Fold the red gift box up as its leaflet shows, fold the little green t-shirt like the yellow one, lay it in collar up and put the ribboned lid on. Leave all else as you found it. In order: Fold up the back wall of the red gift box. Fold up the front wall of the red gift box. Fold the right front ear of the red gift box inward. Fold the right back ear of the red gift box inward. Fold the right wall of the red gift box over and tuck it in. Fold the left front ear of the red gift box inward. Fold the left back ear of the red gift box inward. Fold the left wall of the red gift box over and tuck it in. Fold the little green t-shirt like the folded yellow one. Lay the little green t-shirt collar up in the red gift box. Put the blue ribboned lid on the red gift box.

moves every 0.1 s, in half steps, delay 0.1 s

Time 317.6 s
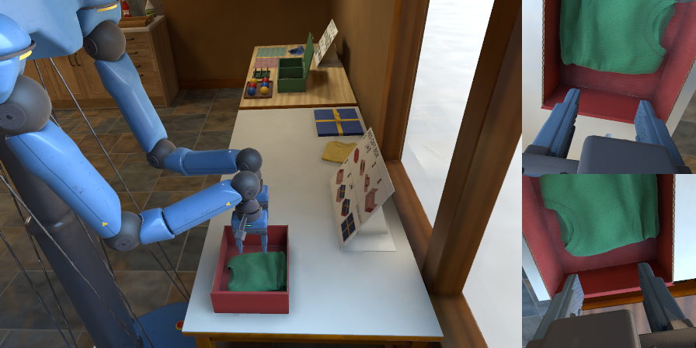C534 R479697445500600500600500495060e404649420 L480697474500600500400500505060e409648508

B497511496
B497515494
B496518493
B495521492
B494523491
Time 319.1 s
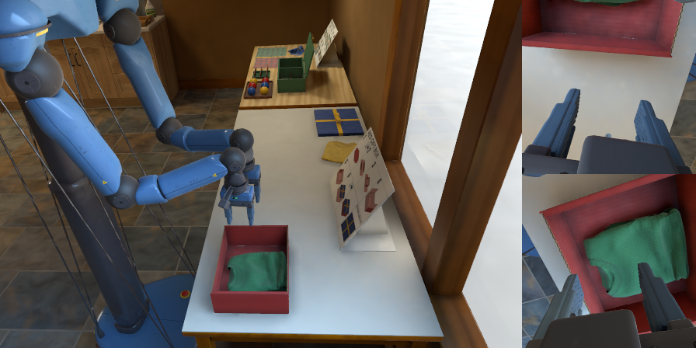C534 R469697478500600500598500482060e391649460 L474697506500600500402500518060e407648547

B490549480
B489551479
B488552479
B488554479
B488555478
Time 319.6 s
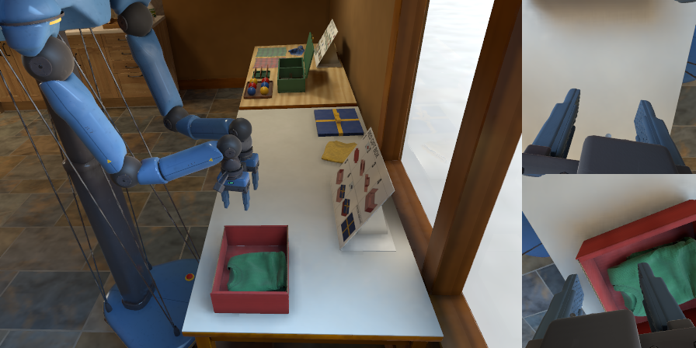C534 R465697498500600500597500474060e386649486 L472697526500600500403500526060e409648571

B488556477
B488556477
B488557477
B488557477
B488557477
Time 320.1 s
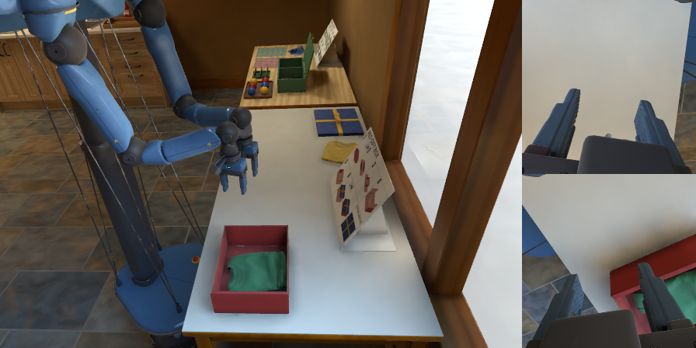C534 R462697520500600500594500466060e383649515 L472697547500600500406500534060e413648598

B488557477
B488557477
B488556478
B488555478
B488555478
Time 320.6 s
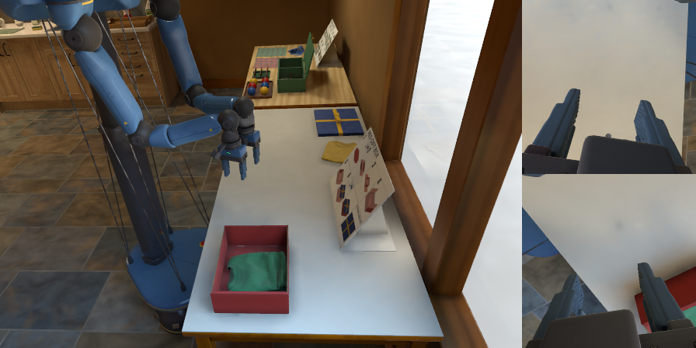C534 R462697543500600500591500458060e382649545 L474697569500600500409500542060e420648625

B488554478
B489552479
R500500500 B489551480
B489550480
B490548480
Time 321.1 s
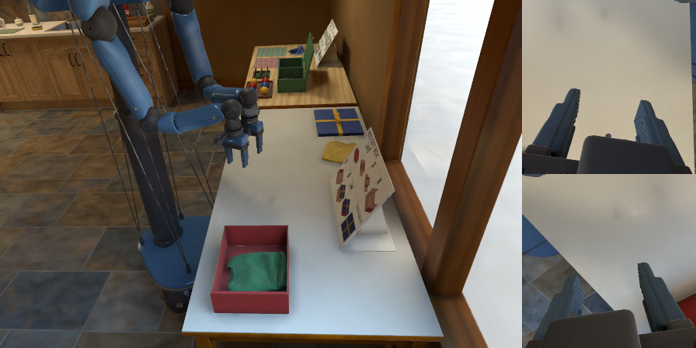C534 R463697564500600500587500450060e384649573 L477697589500600500413500550060e428648649

B490546481
B490544483
B491542483
B492539484
B492537485
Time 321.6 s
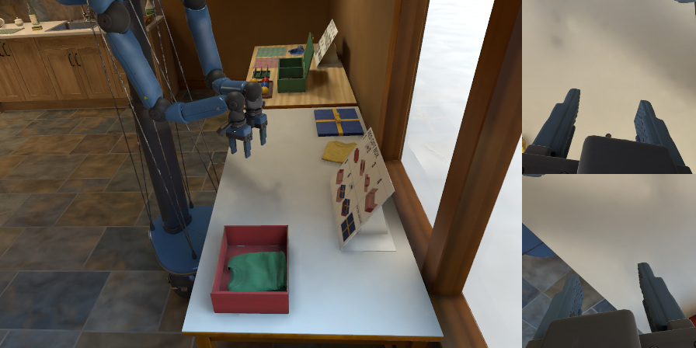C534 R466697582500600500583500444060e388649596 L482697606500600500417500556060e437648670

B492534486
B493532487
B493529488
B494526490
B494523491
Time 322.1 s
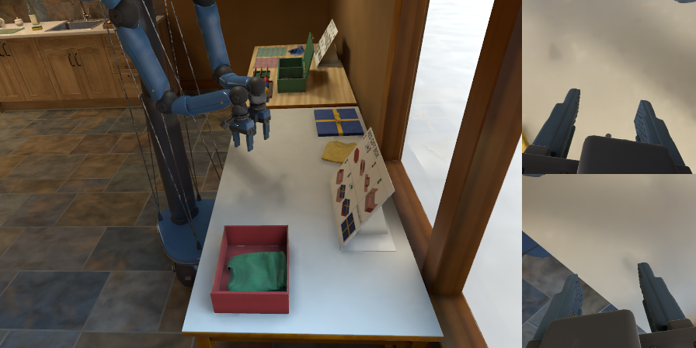C534 R468697594500600500580500440060e391649614 L485697618500600500420500560060e444648684

B495521492
B496518493
B497514494
B498510495
B498508497
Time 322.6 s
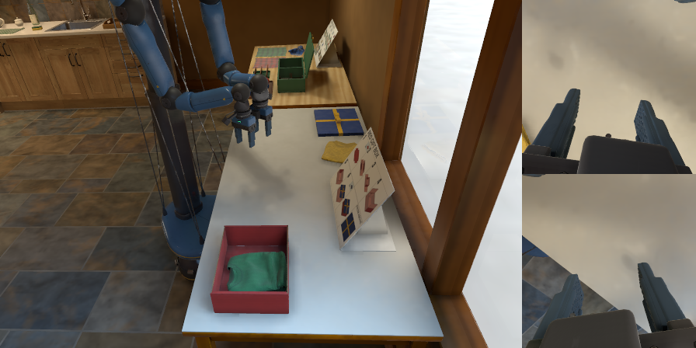C534 R470697602500600500579500438060e394649624 L488697624500600500422500562060e449648693

B499505498
hold
hold
R491494489507502495500 L523498522500496500500
R483490483511504491500 L548496543500492500500
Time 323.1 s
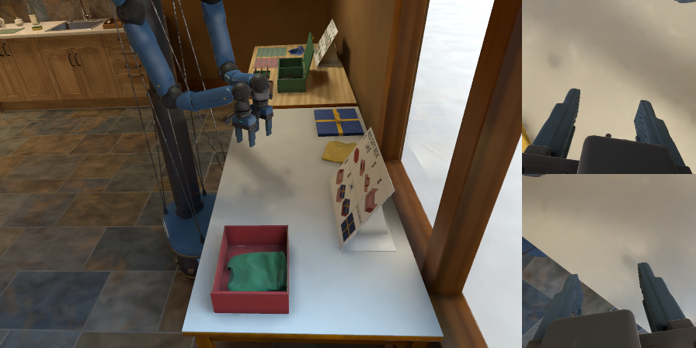C534 R470697602501600501578500438060e394649626 L489697626500600500422500562060e450648694

R480488480512504489500 L557496553500490500500
R480488480513504490500 L556496555500490500500
R480486480513504490500 L556494552500490500500
R480488480512504489500 L554494551500490500500
R481488479512504489500 L553494549501492498500
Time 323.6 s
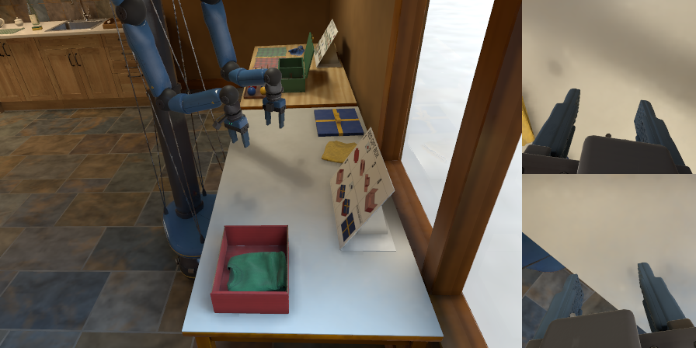C534 R464693597511599513576500435060e388650624 L504695640500600500416500554060e452649699

R481486479513504487500 L553494549501492498497
R481488479513504487500 L554494548501490498497
R481488479512504489500 L552494546500490500500
R481486479512504489500 L551494548500492500500
R480486480512504489500 L551494548501492498500
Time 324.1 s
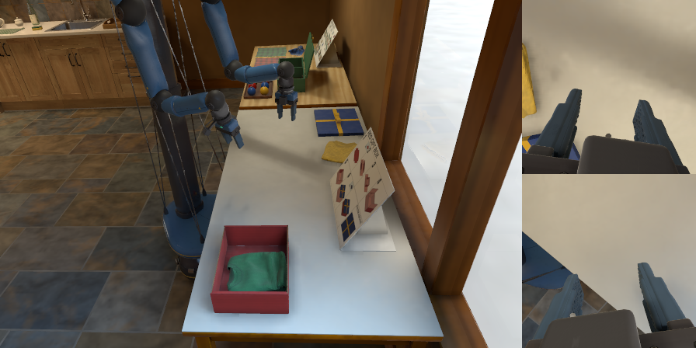C534 R459690591523594524573500431060e383651624 L519694653500600500412500547057e456649702

R480486480512504489500 L550494547501492498500
R481488479512504489500 L550494547500492500500
R481488479512504489500 L550492547500492500500
R481486479512504489500 L548492545500492500500
R481486479512504489500 L546492544501492498500
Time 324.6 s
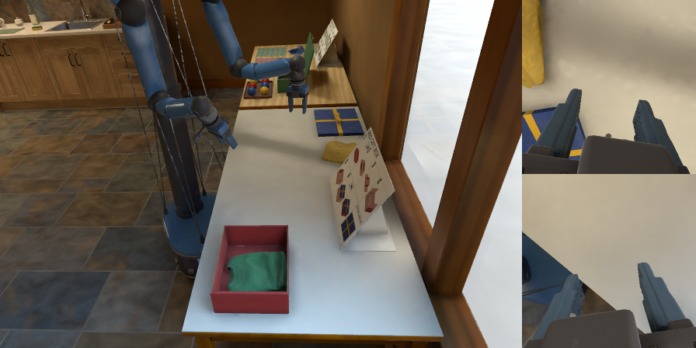C534 R454686585534588533570500429060e381651622 L533692667500600500408500540057e463647704

R481486479512504486500 L548492543501492498500
R481486479512504486500 L546492544500492500500
R480486480512504489500 L546492544500492500497
R481486479512504489500 L545492543500492500497
R480486478510504488500 L548490543501492498500
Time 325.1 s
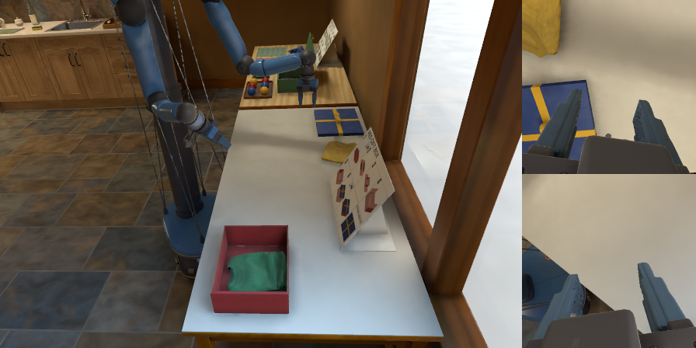C534 R449682579546579541567500426060e379651621 L546690679500600500406500533056e471645705

R480486478510504488500 L546490544501492498500
R483486480510504488500 L546490544500492500500
R489490488 L548488545500492500500
L548488545500492500500
R500500500500500500500 L548488545500492500500
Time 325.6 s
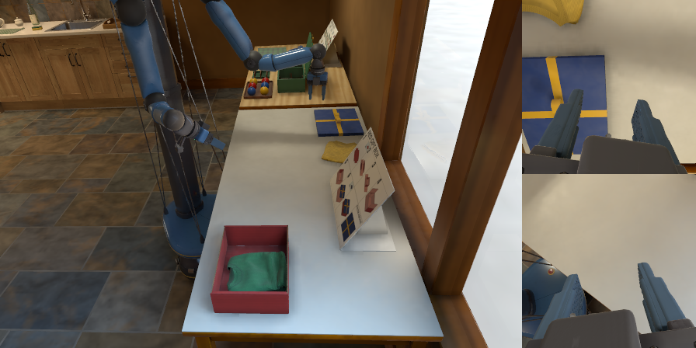C534 R444679574554571546565500424060e378651618 L559688691500600500403500526054e481640708

L548486545501492498500
L545486546501492498500
L544486544500492500497
L543486542500492500500
L543486542501492498500
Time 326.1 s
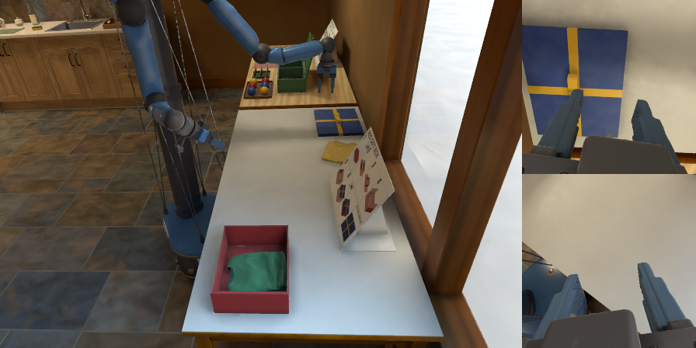C534 R445679574554571546565500424060e378651618 L572684704500600500402500518054e492633712

L542486540501494498500
L539488538500494500500
L537488536500494500500
L537490534500494500500
L531490531500494500500
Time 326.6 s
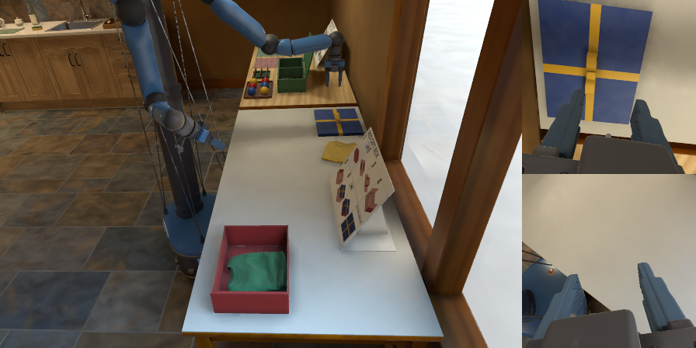C534 R445679574554571546565500424060e378651618 L583681714500600500401500512051e502624716

L529490527501494498500
L526492525
L523494522500496500500
L520496520
L517496517500498500500
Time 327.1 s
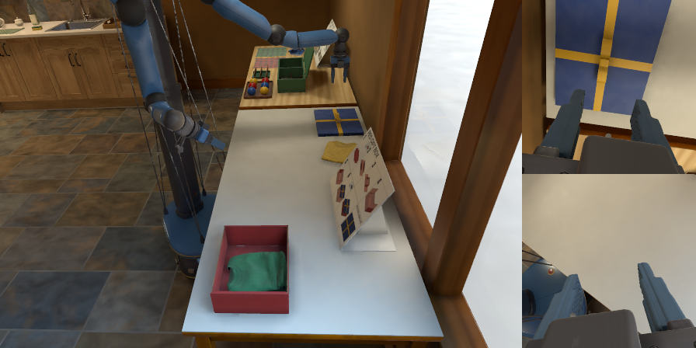C534 R445679574554571546565500424060e378651618 L590679721499600500400499507051e510614719

L514496514
L511496512501498498500
hold
L500500503
hold
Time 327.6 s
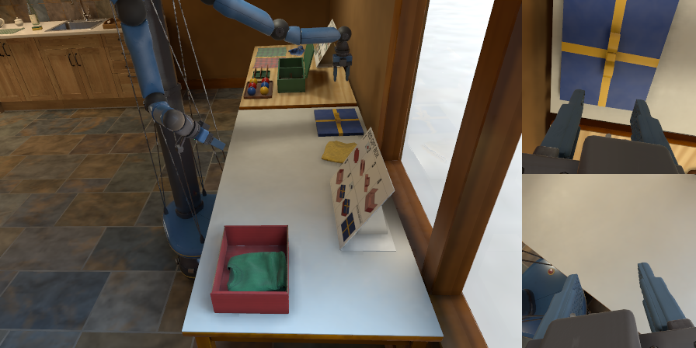C534 R445679574554571546565500424060e378651618 L593679724500600501400500506051e514609721

L500498500
hold
hold
R500502500 L500502500
R500510500e501510498 L500510500e502508501
R500520500e501524498 L500522500e502522501
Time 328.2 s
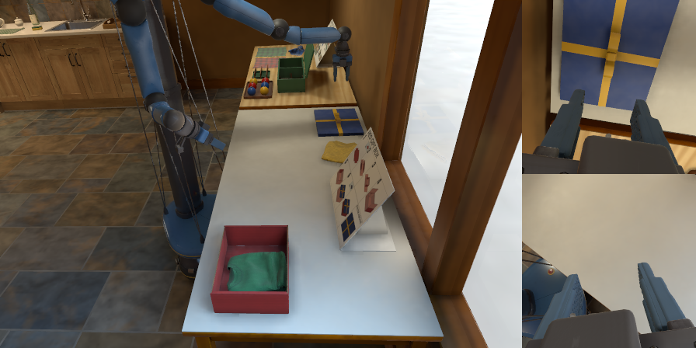C534 R445680574554571546565500424060e378651618 L593679724500600501400500506051e514609721

R500530500e501534498 L500532500e499536502
R500540500e500540500 L500540500e500538500
R500550500e499540502 L500550500e502536501
R500548500e499540502 L500548500e502536501
R500542500e500540500 L500540500e502538501
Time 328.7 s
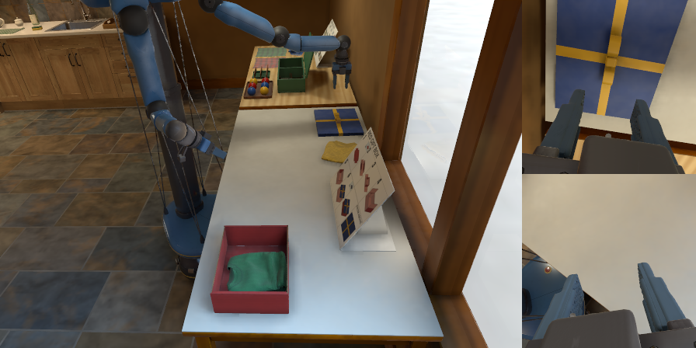C534 R445691574554571546565500424060e378660618 L593690724500600501400500506051e514617721

R500540500e500540500 L500538500e502540501
R499540502e500540500 L500540500e502540501
R500536500e500540500 L500538500e499540502
R500538500e500540500 L500538500e499540502
R500538500e501540498 L500536500e499540502
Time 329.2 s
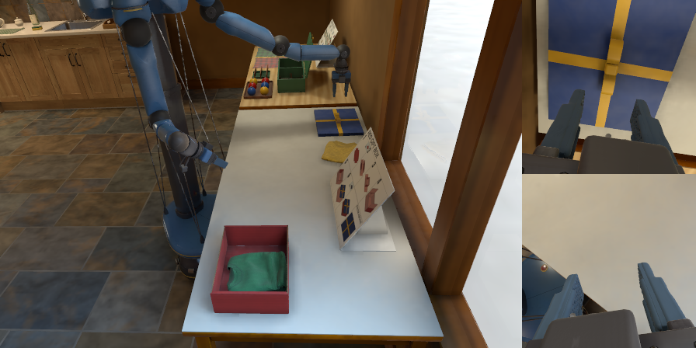C534 R445702574554571546565500424060e378671618 L593702724500600501400500506051e515628721

R498538499e500540500 L500538500e499540502
R498538499e500540500 L500540500e500540500
R500540500e500540500 L499540502e499540502
R499538502e500540500 L500536500e499540502
R499538502e500540500 L500538500e500540500
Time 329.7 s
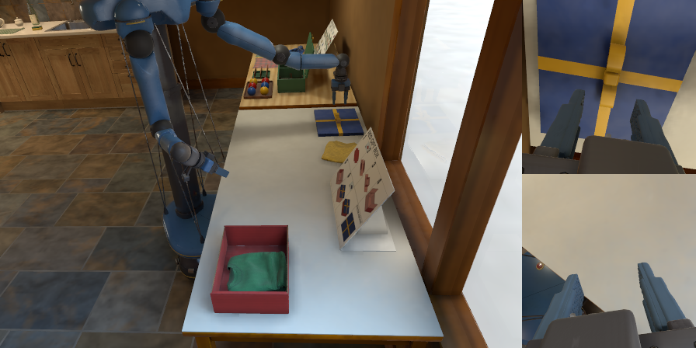C534 R445713574554571546565500424060e378682618 L593713724500600501400500506051e515639721

R500538500e500540500 L500540500e500540500
R500538500e501540498 L500538500e499540502
R500540500e500540500 L500538500e499542502
R500536500e501540498 L500534500e499544502
R500526500e501538498 L497526500e497544500
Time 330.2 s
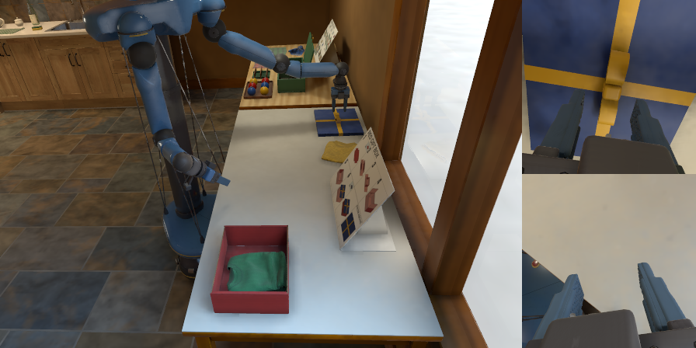C534 R445724574554571546565500424060e378693618 L593724724500600501400500506051e515650721

R500512500e501522498 L497514500e499526502
Re500506500 L500504500e502506501
hold
hold
L497506503497498500497
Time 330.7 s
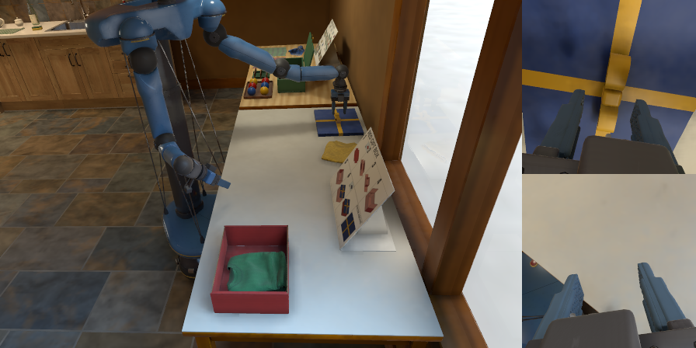C534 R445726574554571546565500424060e378698618 L593726724500600501400500506051e514656721

L496512505497498500496
L496516505
L496514505
L496512505500498500500
L497514503500498500497
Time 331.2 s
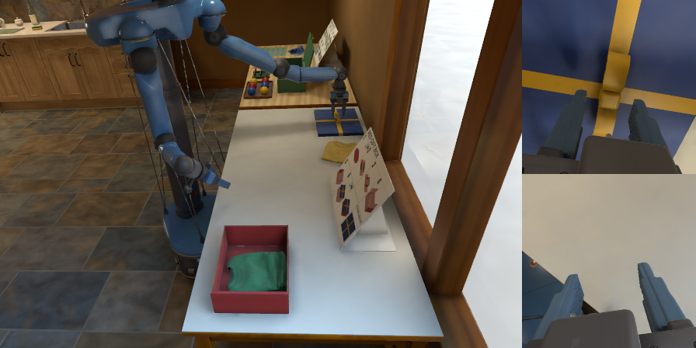C534 R445726574554571546565500424060e378698618 L593729725500600499400500505047e514656722

L499514502
L500512500
L500510500
L500510500
L500512500
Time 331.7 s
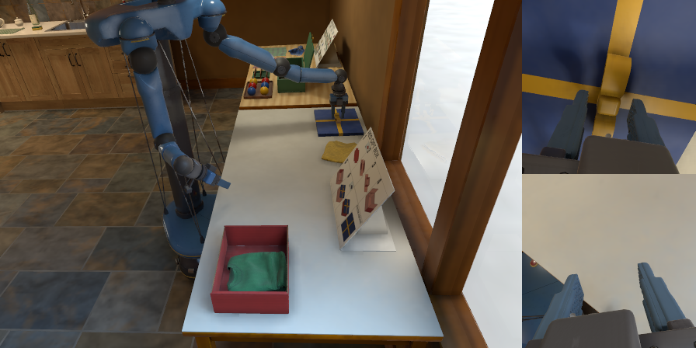C534 R445726574554571546565500424060e378698618 L592733726500600499400500504044e515655722

L500512500500500500497
L500512500
L500510500
L500510500
L500510500
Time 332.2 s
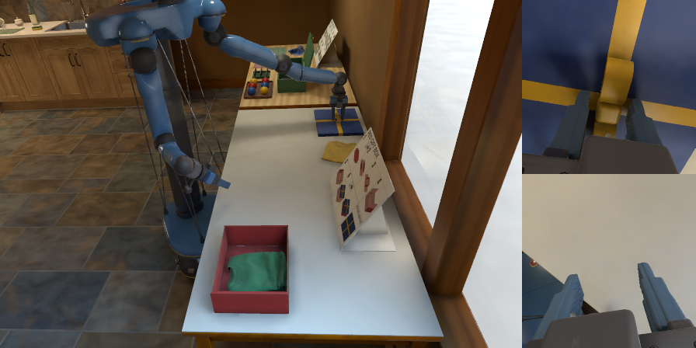C534 R445727574554571546565500424060e378698618 L592736726500600499400500504041e517651722

hold
hold
hold
Le493510499
L499498502500500500496
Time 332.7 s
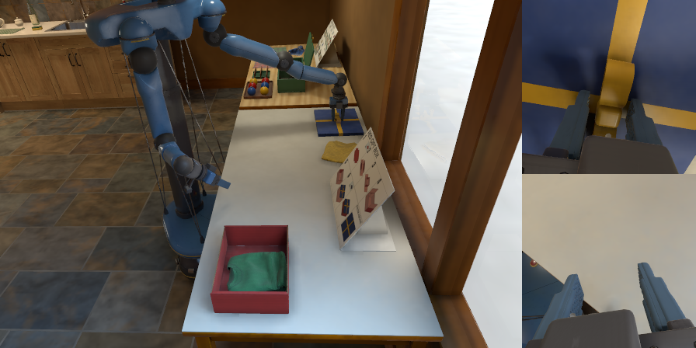C534 R445727574554571546565500424060e378698618 L592737726500600499400500504041e519647722

hold
L500500500500500500496
L500500500500500500496
hold
L498500499500500500496
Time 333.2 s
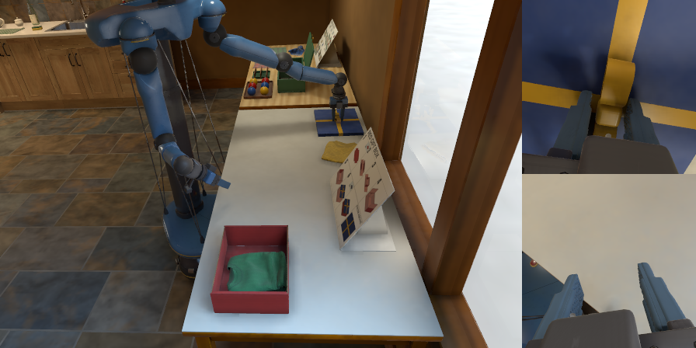C534 R445726574554571546565500424060e378698618 L592737726500600499400500504037e518649722

L500500500500500500496
L499500502500500500496
hold
L498500499500500500496
L500498500500500500496
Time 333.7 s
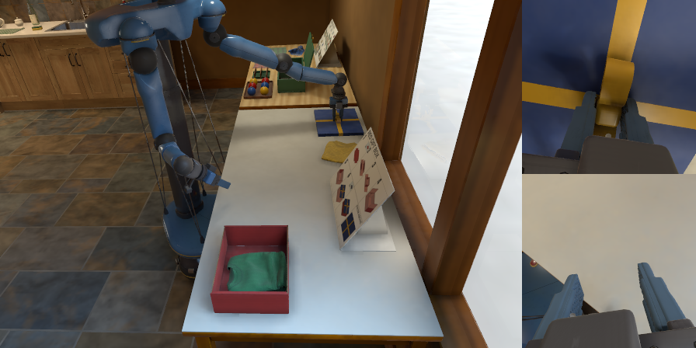C534 R445727574554571546565500424060e378698618 L592737726500600499400500504026e518650722

L500500500500500500496
L500500500500500500496
hold
L500500500500500500496
L500500500500500500505
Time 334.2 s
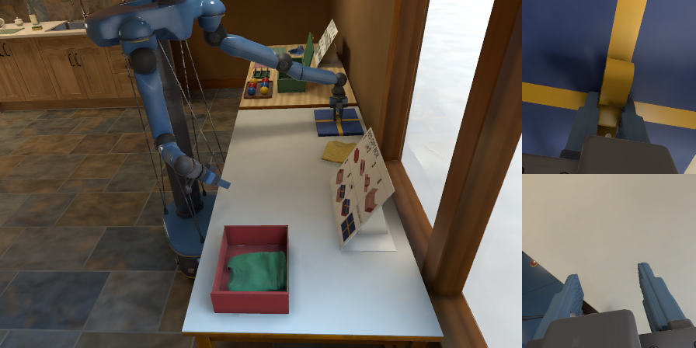C534 R445727574554571546565500424060e378698618 L592737726500600499400500504024e518649722

hold
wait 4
L500498500e497502500
R500492500e500492500 L500492500e497496500
R500480500e500478500 L500480500e500482500
R498466499e500466500 L500464500e497472500
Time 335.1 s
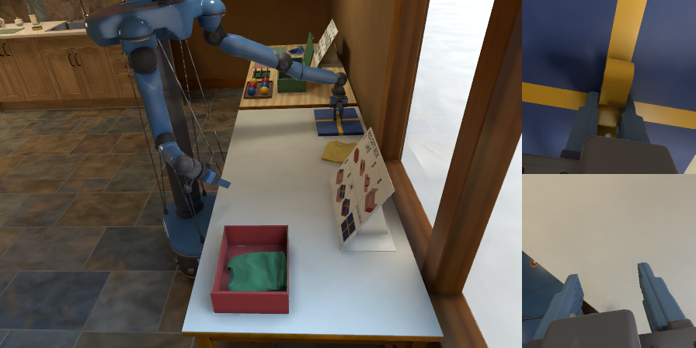C534 R445725574554571546565500424060e378698618 L592736726500600499400500504023e518649722

R497454500e501460498 L497452500e490480499
R499448502e501458498 L497446500e487484500
R500454500e501460498 L500452500e493472499
R500460500e500462500 L500460500e499464502
R500464500e500462500 L500464500e502460501
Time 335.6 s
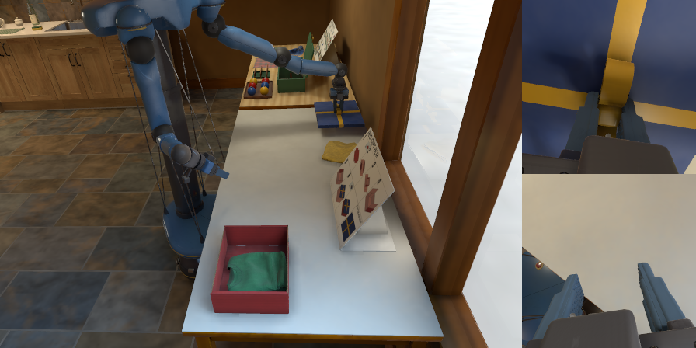C534 R445713574554571546565500424060e378688618 L592723726500600499400500504023e516642722

R500464500e500462500 L500464500e500460500
R500462500e500462500 L500460500e500462500
R499462502e500460500 L500460500e500462500
R499462502e500460500 L499460502e500462500
R500462500e500460500 L499460502e500462500
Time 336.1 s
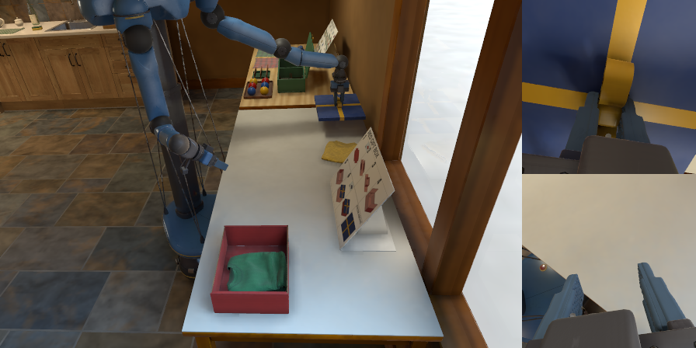C534 R445702574554571546565500424060e378677618 L592713726500600499400500504023e516631722

R500460500e500460500 L500462500e500460500
R498466499e500460500 L500466500e503454500
R498476499e499462502 L500474500e513436500
hold
hold
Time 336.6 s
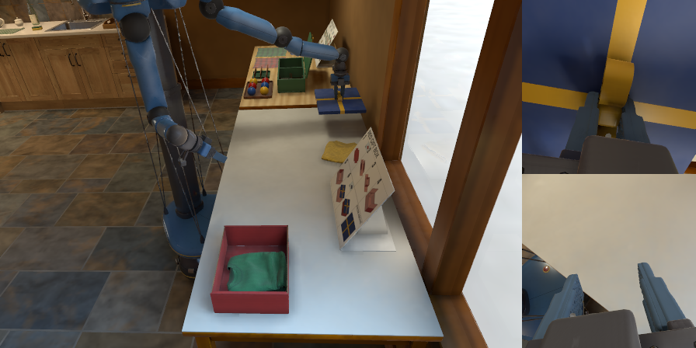C534 R445694574554571546565500424060e378666618 L592704726500600499400500504023e517618722

hold
hold
hold
L497498497
L492498494
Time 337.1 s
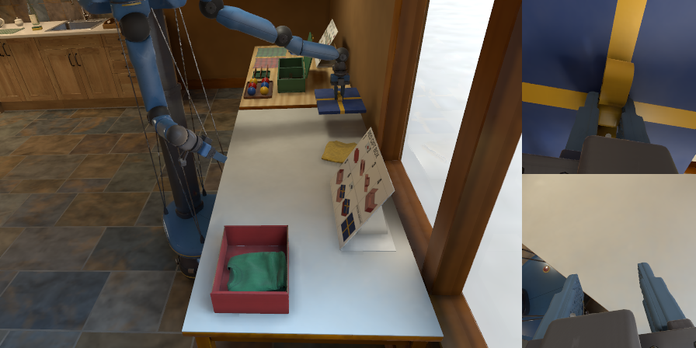C534 R445694574554571546565500424060e378666618 L592705726500600499400500504023e518617722

L488498490
L486498488
L485500487
L482500485
L477498484
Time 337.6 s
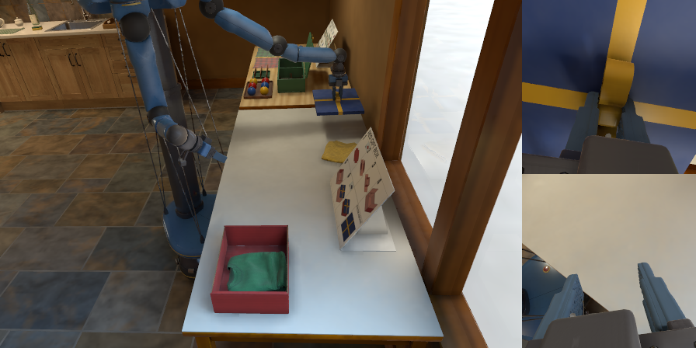C534 R445694574554571546565500424060e378666618 L589705723500600500400500504023e512628721

L476498482
L472498477
L469500471
L466500466
L464500465
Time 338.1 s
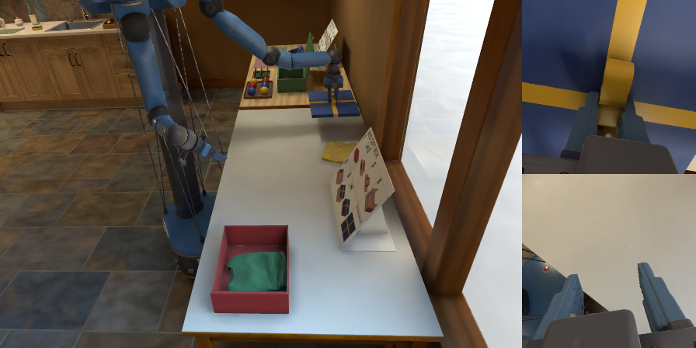C534 R445694574554571546565500424060e378666618 L581705716500600500400500504023e503639718

L460500461
L457498458
L455498457
L454500456
L452500452
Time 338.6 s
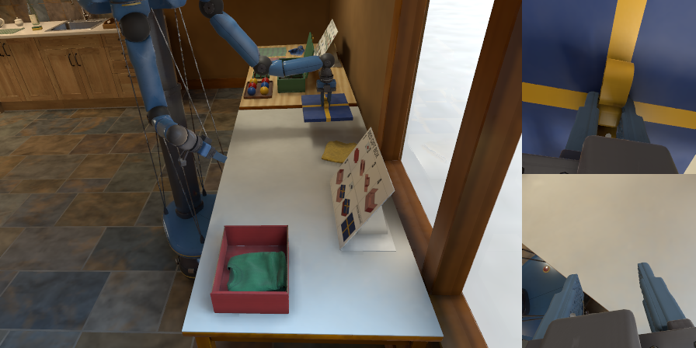C534 R445694574554571546565500424060e378666618 L570704705500600500400500504023e492649713

L452500452
L450500450
L449500449
L450498450
L452498452
